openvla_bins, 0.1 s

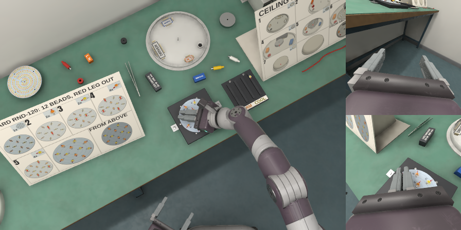R 36 2 1430, -77 -5 64, 26 -94 24, 7. L 16 324 1444, 50 -73 46, 86 49 -15, 94. Base. Camera 2218, 0 -25 -97

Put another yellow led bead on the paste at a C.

128 128 128 128 128 128 59 128 128 128 128 128 128 255 128 128 128
